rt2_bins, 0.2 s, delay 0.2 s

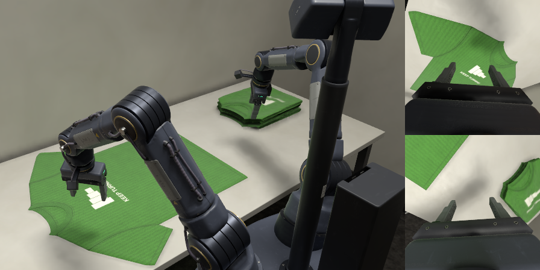R 548 -433 213, 26 -9 -96, 73 -63 26, 80. L 500 294 173, 20 -17 -97, 75 66 4, 79. Base. Camera -462 745 961, 64 -59 -49, -66 -75 4

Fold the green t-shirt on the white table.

0 126 152 113 126 141 154 84 132 134 115 136 134 102 86 128 128 128
